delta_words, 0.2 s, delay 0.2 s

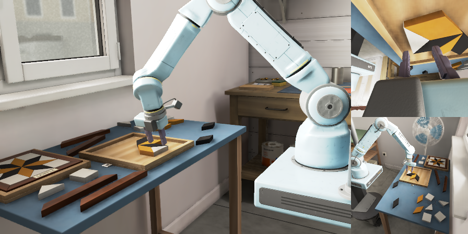R -55 315 1083, 16 96 24, -82 0 57, 43. Camera 1146, -1 22 98, 100 4 0

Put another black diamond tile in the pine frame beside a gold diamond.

R right 62 up 13 away 45 tipnear 5 cw 12 tipleft 4 open 6
